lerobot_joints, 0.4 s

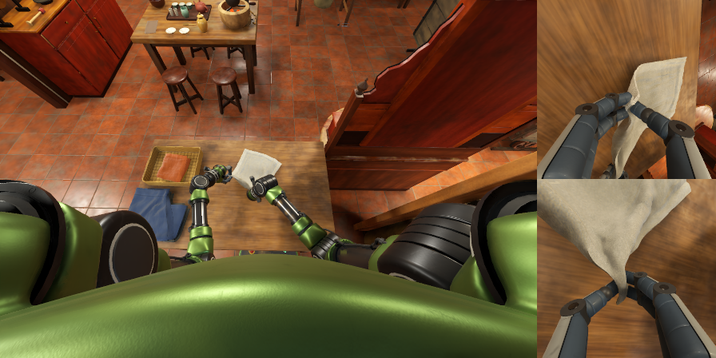R joints -39 -1 86 24 -68 98, 409 42 899, 28 -15 -95, 32 -92 23, 0, tips 0 -13 145, 12 1 147, -12 2 145. L joints 14 -10 91 61 -46 106, 506 216 926, 33 -21 -92, 80 -45 39, 0, tips 0 13 143, 12 -1 145, -12 -2 146. Torso joints 827. Base. Head 0 66. Camera 92 1 1810, 41 0 -91, 0 -100 0
{"right_j1.pos": -38.5, "right_j2.pos": -1.1, "right_j3.pos": 86.3, "right_j4.pos": 23.6, "right_j5.pos": -68.1, "right_j6.pos": 97.8, "right_grip.pos": 0, "right_thumb_x.pos": 0.0, "right_thumb_y.pos": -13.3, "right_thumb_z.pos": 144.6, "right_index_x.pos": 11.5, "right_index_y.pos": 0.9, "right_index_z.pos": 146.6, "right_middle_x.pos": -11.5, "right_middle_y.pos": 2.5, "right_middle_z.pos": 145.5, "left_j1.pos": 14.0, "left_j2.pos": -10.2, "left_j3.pos": 91.4, "left_j4.pos": 60.7, "left_j5.pos": -45.6, "left_j6.pos": 105.9, "left_grip.pos": 0, "left_thumb_x.pos": 0.0, "left_thumb_y.pos": 12.5, "left_thumb_z.pos": 142.9, "left_index_x.pos": 11.5, "left_index_y.pos": -0.8, "left_index_z.pos": 145.4, "left_middle_x.pos": -11.5, "left_middle_y.pos": -2.0, "left_middle_z.pos": 145.7, "t1.pos": 827.4, "forward.pos": 0.0, "left.pos": 0.0, "turn_left.pos": 0.0, "pan.pos": 0.0, "tilt.pos": 65.8}

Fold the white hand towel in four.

{"right_j1.pos": -44.9, "right_j2.pos": -2.6, "right_j3.pos": 82.6, "right_j4.pos": 25.0, "right_j5.pos": -59.7, "right_j6.pos": 104.0, "right_grip.pos": 0, "right_thumb_x.pos": 0.0, "right_thumb_y.pos": 19.8, "right_thumb_z.pos": 124.9, "right_index_x.pos": 11.5, "right_index_y.pos": -25.8, "right_index_z.pos": 129.6, "right_middle_x.pos": -11.5, "right_middle_y.pos": -21.1, "right_middle_z.pos": 130.8, "left_j1.pos": 21.0, "left_j2.pos": -13.3, "left_j3.pos": 87.1, "left_j4.pos": 66.5, "left_j5.pos": -48.2, "left_j6.pos": 93.9, "left_grip.pos": 0, "left_thumb_x.pos": 0.0, "left_thumb_y.pos": -14.2, "left_thumb_z.pos": 127.2, "left_index_x.pos": 11.5, "left_index_y.pos": 22.2, "left_index_z.pos": 131.5, "left_middle_x.pos": -11.5, "left_middle_y.pos": 21.4, "left_middle_z.pos": 131.1, "t1.pos": 827.4, "forward.pos": 0.0, "left.pos": 0.0, "turn_left.pos": 0.0, "pan.pos": 0.1, "tilt.pos": 65.8}
